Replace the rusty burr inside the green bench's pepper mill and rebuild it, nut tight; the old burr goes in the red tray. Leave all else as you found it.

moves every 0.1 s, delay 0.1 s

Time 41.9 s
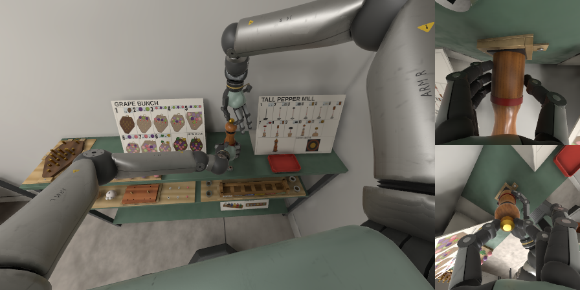C550 R517597370500600500579500439019t500480644i523579645m500517646r477577645e567505317 L516641368524553582404500528052t500535645i523468646m500466645r477470646e421580297

R499499498500443500500e498502501
R498500498499443500500
R498500498499443500500e497502502
R499499498500443500500t500506498m500490497
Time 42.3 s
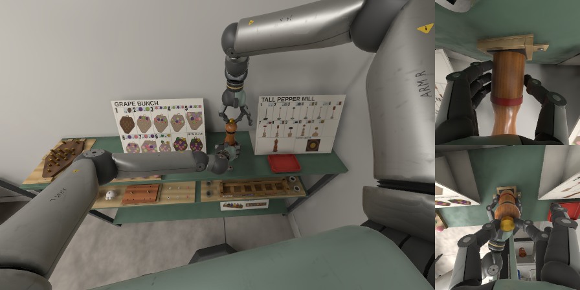C550 R517597370500600500598500518019t500481644i523579645m500517646r477577645e567504317 L516641367524553582404500528052t500535645i523468646m500466645r477469646e421580297

R499500498500443500500t500499500m500499500
R499500498500456500500m500501500
R500500498499480500500t500499500
R500500499t500499500
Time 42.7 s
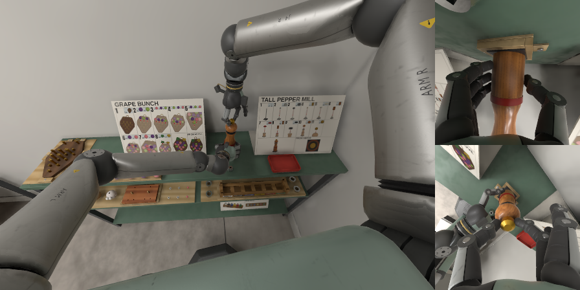C550 R516598370500600501558499581022t500480644i523579645m500520647r477577645e566502316 L517641368524553582404500528052t500535645i523468646m500466645r477469646e421580297

R500500500500499500500t500498500i500502499m500500499r500502499
Rt500494500i500503498m500504499r500503499
Rt500490500i500512493m500509499r500514493
R499499499t500492500i500517489m500509500r500517491
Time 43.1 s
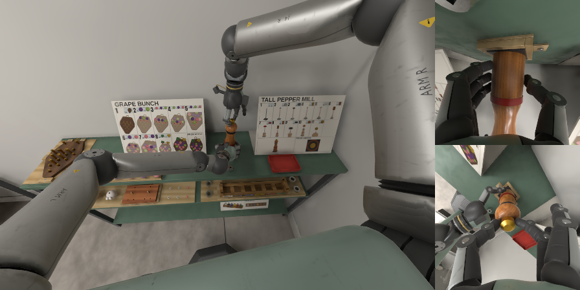C550 R517598370500600500554500584026t500478645i523581644m500521647r477579644e566502316 L517641368524553582404500528052t500535645i523468646m500466645r477469646e421580297

Ri500516489m500505500r500516490
Ri500511492r500511492
R500498499i500507494
R500496499i500504496
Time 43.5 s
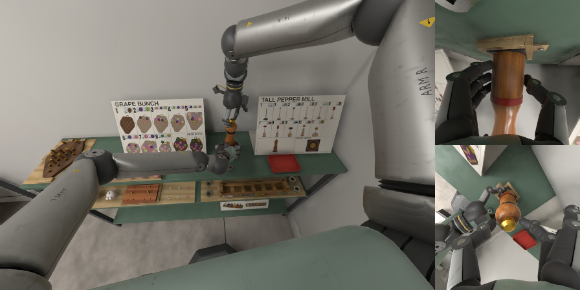C550 R516598370500600500554500584041t500470645i523598633m500529646r477596635e566502316 L517641368524553582404500528052t500535645i523468646m500466645r477469646e421580297

R500496499500511500500i500502498r500504496
R500498500500533500500i500502498r500504496
R500499500500550500500
R500500499501555500500r500502498
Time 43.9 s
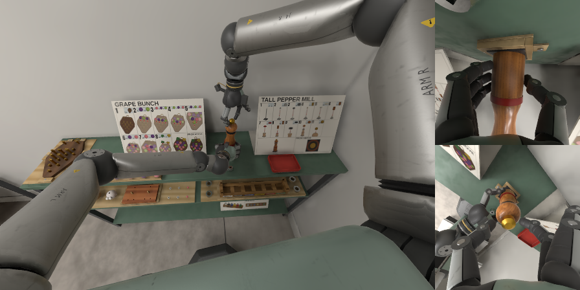C550 R516597370500600500571500571041t500470645i523599632m500529646r477599633e566503317 L517641368524553582404500528052t500535645i523468646m500466645r477469646e421580297

R500500499501556500500
R500500499500555500500i500503498
R500499499500556500500r500503498e499506503
R500500499500557500500i500504496
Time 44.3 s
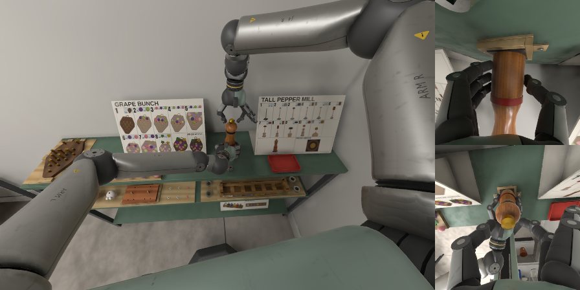C550 R516597370500600500600500496041t500470645i523598633m500529646r477597634e569508319 L517641368524553582404500528052t500535645i523468646m500466645r477469646e421580297

R499499499500556500500r500504496e496500500
R500500499500556500500r500504497
R500499499501555499500e497500501
R500500500500557499500e496499500
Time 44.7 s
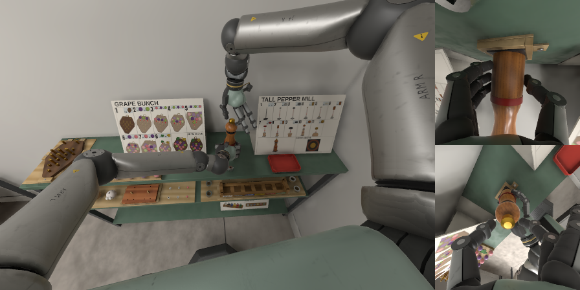C550 R517596370500600500564500423041t500470645i523602630m500529646r477601631e570509319 L517641368524553582404500528052t500535645i523468646m500466645r477469646e421580297

R499500499500555500500e496499500
R499500499501555500500e499502501
R500499499501556500500e499502501
R500499499500557500500e497500500
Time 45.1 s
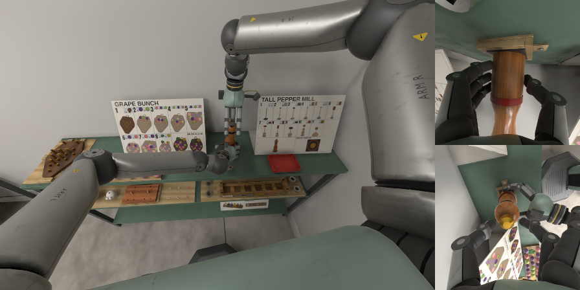C550 R516597370500600500486500401041t500470645i523602629m500529646r477602629e569508319 L517641368524553581404500529052t500535645i523468646m500466645r477469646e421580297

R500499499500555500500e497501501
R500499500500556500500e498501501
R500500499500557500500e499503502
R500500499501556500500e497500501
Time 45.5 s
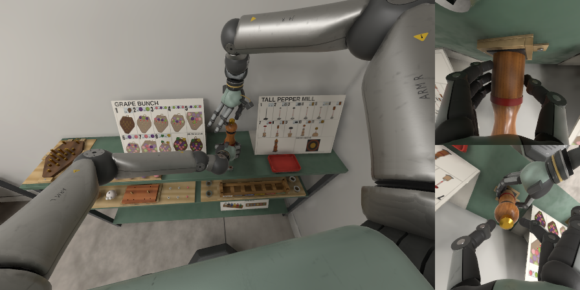C550 R517596370500600500417500444041t500470645i523602629m500529646r477602629e569508319 L517641368524553582404500529052t500535645i523468646m500466645r477469646e421580297

R500500499501556500500
R500499499500556500500e497501501
R500500499500556500500t500503500m500497500e496499500
R499499499500556500500t500504500m500496500e496499500
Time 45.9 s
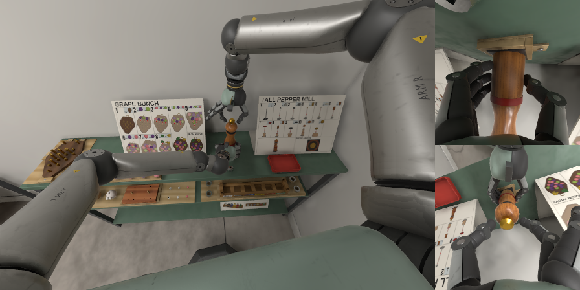C550 R517597370500600500403500525041t500470645i523602629m500529646r477602629e570509319 L517641368524553582404500528052t500535645i523468646m500466645r477469646e421580297

R499500499500555500500t500504500m500496500e498502501
R500499500501556500500t500504500m500496500e498501501
R500499499501546500500t500504500m500496500
R500499499500524500500t500504500m500496500
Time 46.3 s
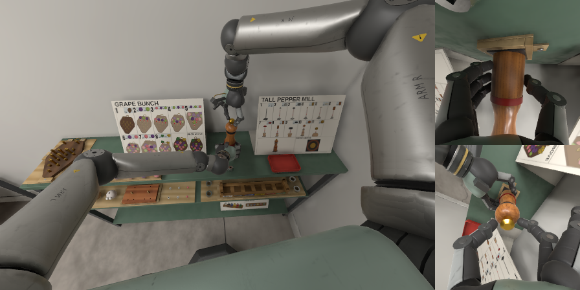C550 R516597370500600500453500588033t500473645i523602629m500525646r477602629e569508319 L517641368524553581404500529052t500535645i523468646m500466645r477469646e421580297

Rt500504500m500496500
R500500499500501500500t500504500m500496500
Rt500504500m500496500
Rt500504500m500496500
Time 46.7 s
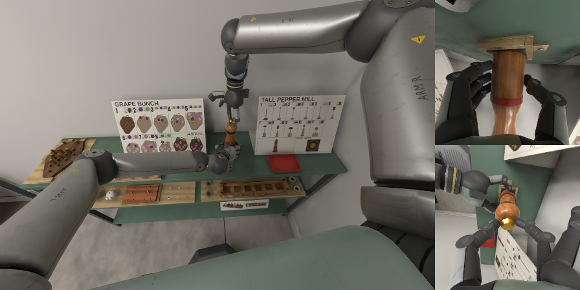C550 R517597370500600500473500596025t500478645i523602629m500520646r477602629e570509320 L517641368524553581404500529052t500535645i523468646m500466645r477469646e421580297

Rt500502500m500496499
Rt500506498i500497503m500489496r500496503
R500500499500489500500t500510496i500494505m500482493r500494505
R500500499500467500500t500512495i500494505m500481492r500494505e494493497
R500499499500450500500t500512496i500494505m500481493r500494505
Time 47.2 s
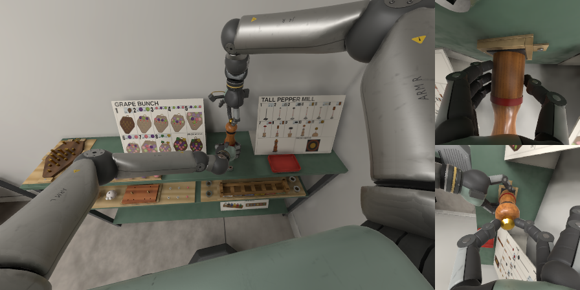C550 R517597370500600500468500595021t500480645i523600631m500518646r477599632e570509320 L517641368524553581404500529052t500535645i523468646m500466645r477469646e421580297

R500499499500446500500i500494505r500494505
R500499500500445500500i500493505r500493505
R500499500500445500500i500493505r500493504
R500500500499443500500i500493504r500495503e496499500
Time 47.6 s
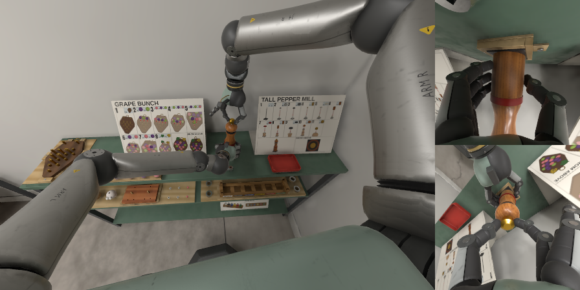C550 R517596370500600500411500545020t500480644i523593637m500518646r477593637e568505317 L517641368524553582404500528052t500535645i523468646m500466645r477469646e421580297

R499499500500443500500i500493504r500494503
R499500500500445500500i500494503r500493504e498503502
R499500499500444500500i500494503
R499500500500444500500i500495503r500494503e497502501
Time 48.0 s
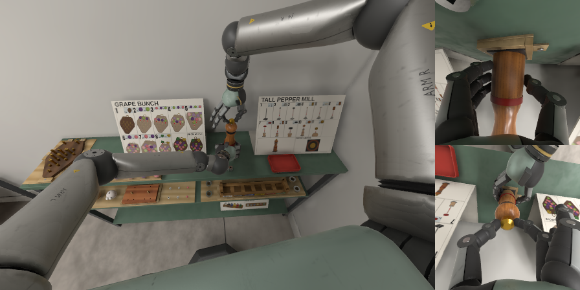C550 R517597370500600500407500463020t500480645i523585642m500517646r477585642e568504317 L516641368524553582404500528052t500535645i523468646m500466645r477469646e421580297

R499499500500443500500i500495502e497504503
R499500500500444500500
R499500500500444500500e497501501
R498499499500443500500e496502502
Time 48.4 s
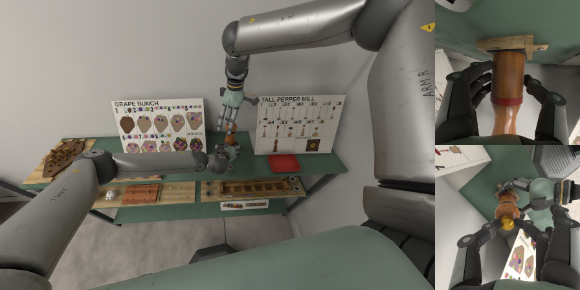C550 R517597370500600500464500407020t500480645i523578645m500518646r477579645e568504317 L516641368524553582404500528052t500535645i523468646m500466645r477469646e421580297

R498500499499443500500e496502502
R498500499500444500500e497502502
R498500499500443500500
R499500498500444500500e497502501
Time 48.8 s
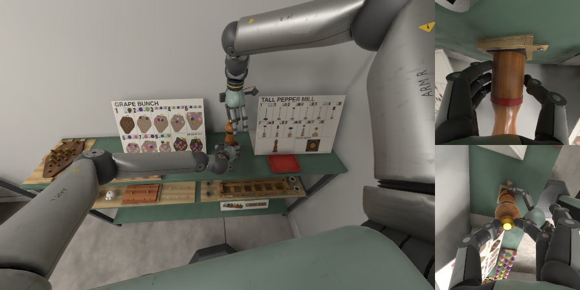C550 R517597370500600500546500411020t500480645i523578645m500518646r477579645e567504317 L516641368524553582404500528052t500535645i523468646m500466645r477470646e421580297

R498500498499444500500e498504502
R499500498499444500500e498503502
R498500498500444500500e497501501
R498500498500443500500e498502501
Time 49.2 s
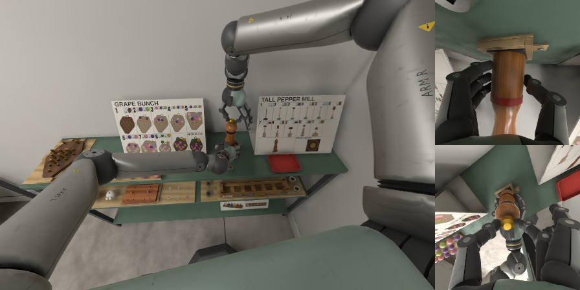C550 R517596370500600500597500474020t500480645i523578645m500518646r477579645e567504317 L516641367524553581404500528052t500535645i523468646m500466645r477469646e421580297

R499500498499443500500e498503502
R499500498499444500500
R499500499499444500500
R499498498500455500500
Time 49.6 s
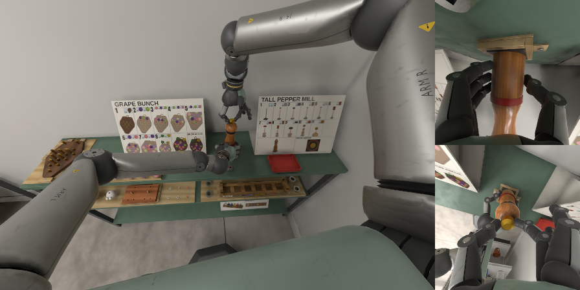C550 R517596370500600500583500555020t500480645i523578645m500518646r477579645e567503317 L517641367524553581404500529052t500535645i523468646m500466645r477469646e421580297

R500495498500476500500
R500494498
R500496499t500510496i500499500m500484494r500498500
Rt500509497m500486495
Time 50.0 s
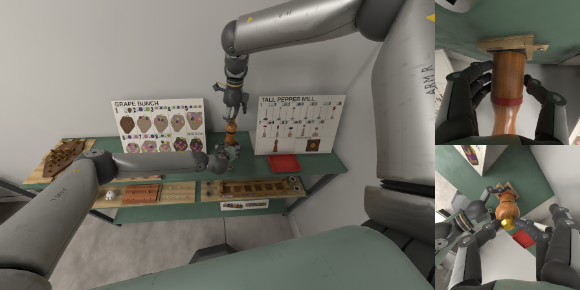C550 R517595370501600500554500584020t500480645i523578645m500518646r477579645e565500315 L517641367524553581404500529052t500535645i523468646m500466645r477469646e421580297

Rt500510497m500484494r500499500
Rt500506498m500490496
R500495499t500505498i500501500m500492497r500501500
R500488499i500502500r500502500
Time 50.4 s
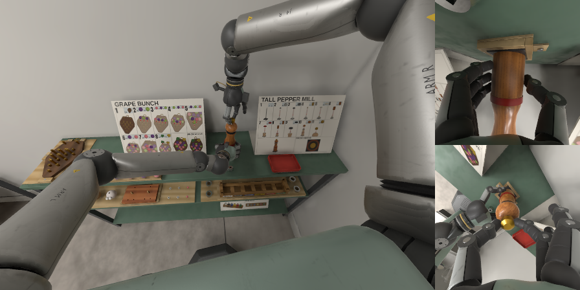C550 R517595370501600500554500584020t500480645i523577645m500518646r477577645e565500315 L517641367524553581404500529052t500535645i523468646m500466645r477469646e421580297

R500485498500502500500
R501488497500506500500i500502499r500501499
R502493496500511500500t500506498i500501500m500489496
R504496495500515500500t500508498i500499500m500487496r500499500
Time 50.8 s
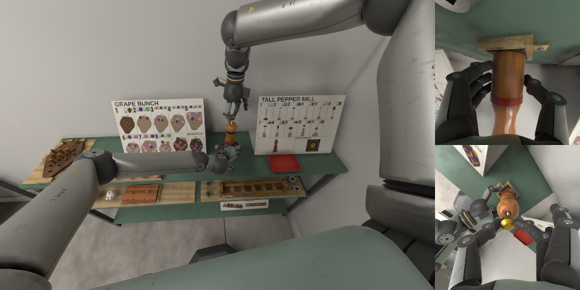C550 R517590369500600500557500582021t500480644i523579645m500519646r477579645e566498313 L517641368524553581404500529052t500535645i523468646m500466645r477469646e421580297

R505497494500517500500t500509497m500485495
R505497494500518500500t500510497m500484494
R504497494500519500500t500512496m500482493
R504497494500518500500m500481493
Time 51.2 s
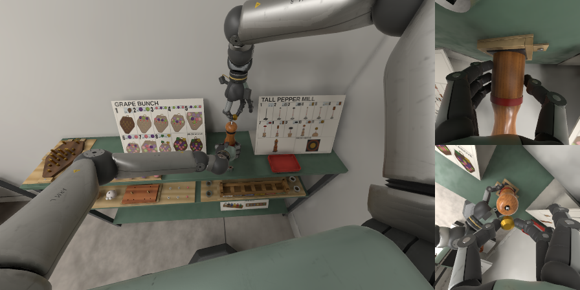C550 R519589367500600500576500565020t500480645i523578645m500518646r477578645e569498313 L517641368524553581404500529052t500535645i523468646m500466645r477469646e421580297

R504497493500518500500
R504497493500518500500
R505497493500519500500
R505497494500518500500
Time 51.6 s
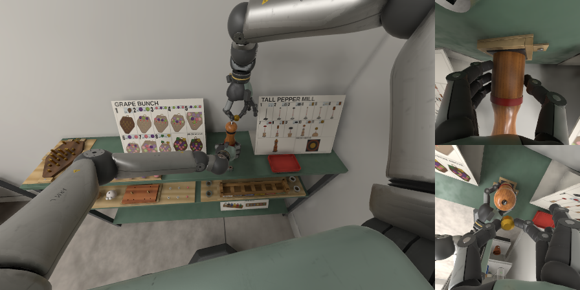C550 R521588365500600500591500542020t500480645i523578645m500518646r477578645e573499313 L517641368524553581404500529052t500535645i523468646m500466645r477469646e421580297

R504497494500518499500
R504497494500518500500
R504497494500518500500
R504497494500518500500
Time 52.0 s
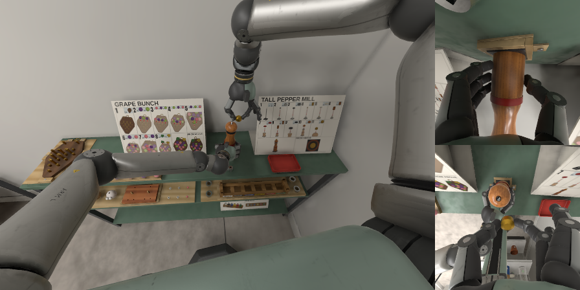C550 R523587362500600500599500515020t500480645i523578645m500518646r477578645e577500313 L517641368524553581404500529052t500535645i523468646m500466645r477469646e421580297

R504497493500519500500e504499498
R505497493500519500500e503495495
R504497493500518500500e502494495
R504497494500518500500
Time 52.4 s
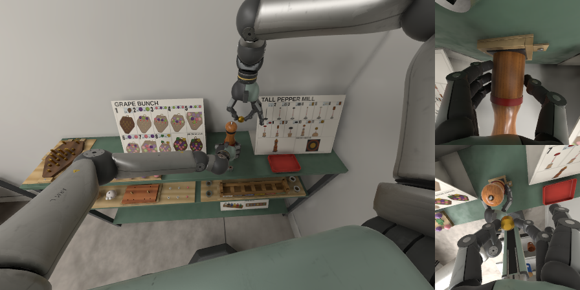C550 R525585360500600500599500487020t500480645i523578645m500518646r477578645e580499311 L517641368524553581404500529052t500535645i523468646m500466645r477469646e421580297

R505497494500518499500
R505497494500518500500
R503497494500518500500
R504497493500519500500e503495496
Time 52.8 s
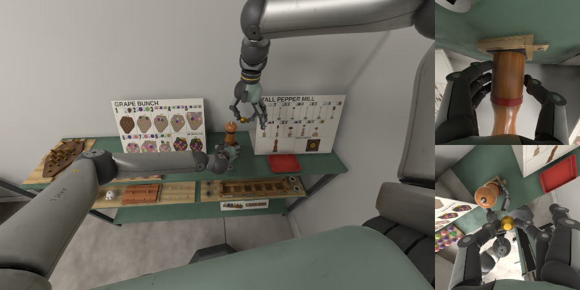C550 R527584358500600500592500461020t500480645i523578645m500518646r477578645e583499310 L517641368524553581404500529052t500535645i523468646m500466645r477469646e421580297

R504497493500518500500e502493494
R505498493500519500500e504497496
R506502494500519500500
R507507495500518500500
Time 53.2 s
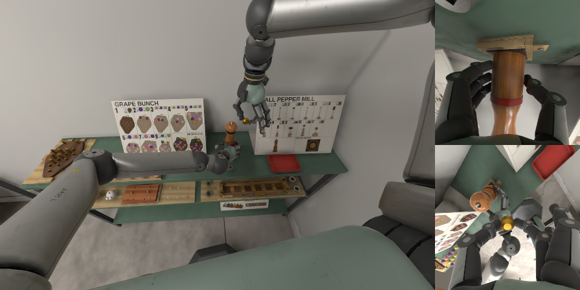C550 R529584355500600500577500437020t500480645i523578645m500518646r477578645e585497308 L517641368524553582404500529052t500535645i523468646m500466645r477469646e421580297

R508517494500518500500
R511528494500518500500
R513538494500516500500
R514546495500514500500
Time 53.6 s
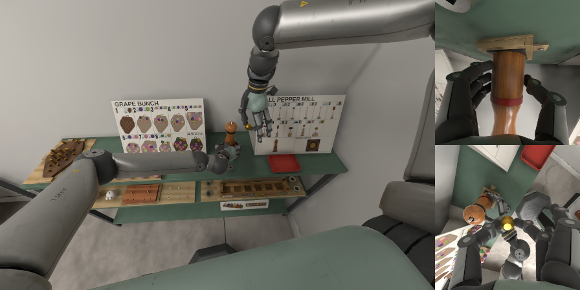C550 R533591353500600500557500418020t500480645i523578645m500518646r477578645e591502309 L517641368524553581404500529052t500535645i523468646m500466645r477469646e421580297

R514550496500512500500
R514550497500509500500
R514550497500507500500
R513551497500506500500e509534509
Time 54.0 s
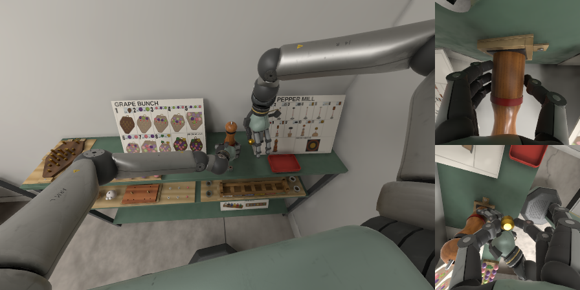C550 R539612352500600499541500409020t500480645i523578645m500518646r477578645e597514313 L516641368524553581404500529052t500535645i523468646m500466645r477469646e421580297

R513551498501506500500e508539509
R513551498501507500500
R511548497500506500500
R507540498500504500500
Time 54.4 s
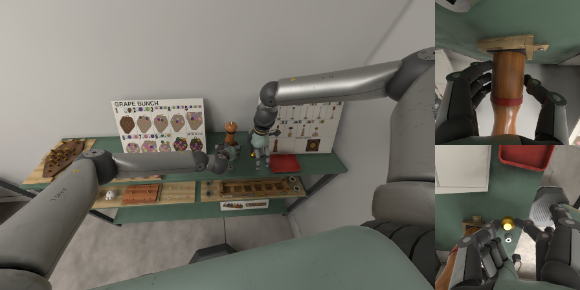C550 R545635351500600500532500405020t500480645i523578645m500518646r477578645e601529317 L516641368524553581404500529052t500535645i523468646m500466645r477469646e421580297

R504531499t500507498m500490496
R501521499501501500500t500501500m500499500
R500511499t500499500m500501500
hold
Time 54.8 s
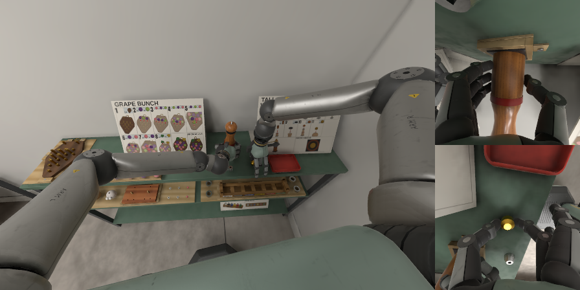C550 R547650351500600500528500404021t500480645i523578645m500519647r477578645e600537318 L516641368524553581404500529052t500535645i523468646m500466645r477469646e421580297

Rt500498500m500501500
hold
Rt500495500m500504500
Rt500491500i500511494m500508500r500511494
Rt500490500i500514492m500509500r500514492
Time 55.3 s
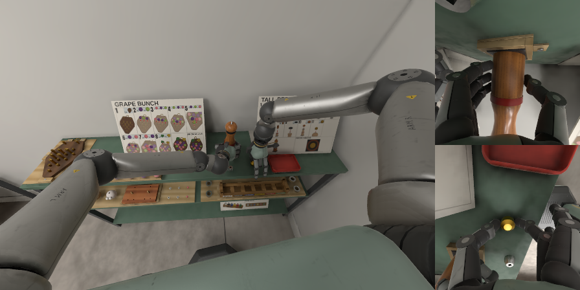C550 R547650351500600500528500404025t500478644i523578645m500521646r477578645e600538319 L516641368524553582404500529052t500535645i523468646m500466645r477469646e421580297

Rt500491501i500518490r500517490
R499496499t500493501i500514491m500506501r500514491 L499503498t500470491i500516497m500519495
R499488499t500497501i500511492m500503501r500512491 L499499498t500471492
R500481499500501500500t500505499i500505496m500492498r500506495 L499494499
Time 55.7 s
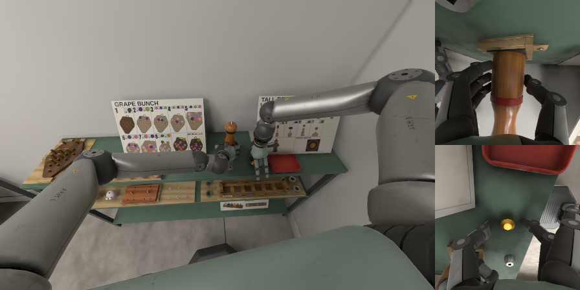C550 R547649351500600500528500404042t500469645i523598633m500529647r477598633e600538318 L516641367524553581404500529052t500536645i523468646m500466645r477470646e421580297

R500480499500504500500t500516496i500501499m500477493r500498501 L499488499t500472493i500515497m500518496r500516496
R501484498500509500500t500503500i500502498m500498500r500502499 L500481498
R503490498500513499500 L499479498
R504494499500516499500 L499479499
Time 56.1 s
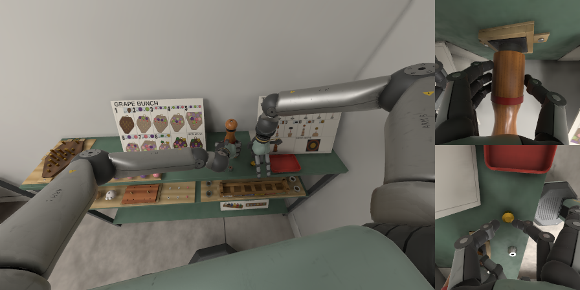C550 R548642350499600500519500402024t500476644i523601631m500518644r477600631e603535316 L516636367524553581404500529052t500536645i523469646m500467645r477470646e420579296

R503494499500518500500 L499480499i500514497m500517496r500514496
R504494499500518500500 L499485499
R504495499500518500500
R504495499500518500500
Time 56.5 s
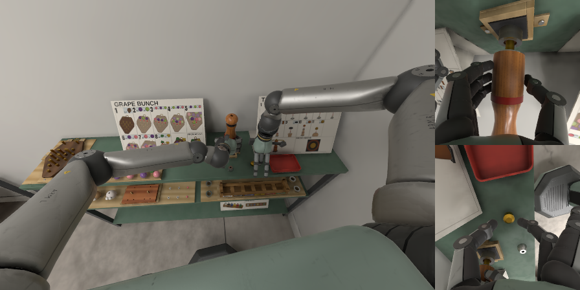C550 R550640350500600500493500400035t500473645i523602629m500525646r477602629e605535315 L516629367524553581404500529052t500536645i523469646m500467645r477470646e418579295

R504494499500518500500
R504494499500518500500
R503494499500518500500
R503494499500518499500
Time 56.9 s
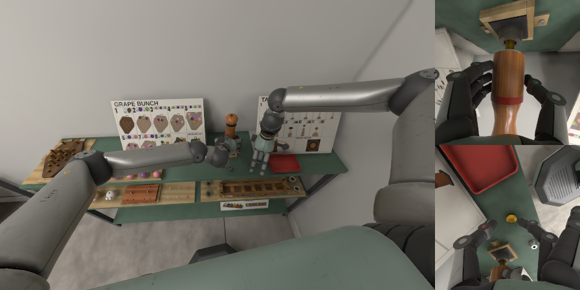C550 R552638351499600500466499406035t500473645i523602629m500525646r477602629e607535313 L516629367524553581404500529052t500536645i523469646m500467645r477470646e418579295

R504494499500518499500
R504494499501517500500
R503494499501517500500
R503495499500515500500 L500498498
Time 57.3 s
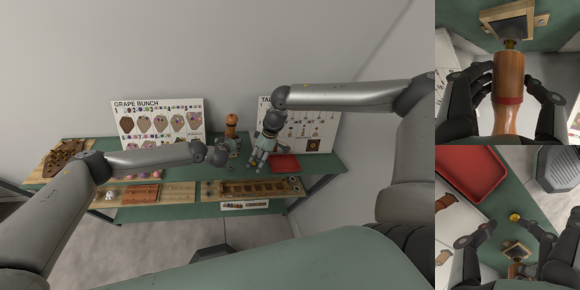C550 R554636351500600500442500418035t500473645i523602629m500525646r477602629e609536312 L516629367524553581404500529052t500536645i523469646m500467645r477470646e418579295

R502497499500511500500e499497500
R501497499500506500500 Le501496502
hold
R499499499500501500500
